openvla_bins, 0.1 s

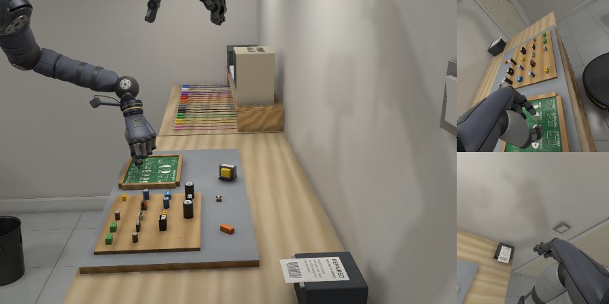R -71 -220 785, 2 94 34, 96 8 -26, 96, tips 15 -12 123, 21 106 124, 4 106 125, -13 107 122, -28 104 102. L -268 29 1438, -2 92 39, -48 -35 80, 11, tips 15 -29 124, 15 -65 125, 7 -43 73, -10 -40 66, -21 -39 59. Camera 585, -2 -94 -34

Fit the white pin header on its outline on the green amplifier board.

128 128 128 128 128 128 255 128 128 128 128 128 128 128 128 128 128 128 128 128 128 128 132 134 111 127 109 120 22 128 128 128 128 129 128 128 128 129 128 128 128 128 128 128
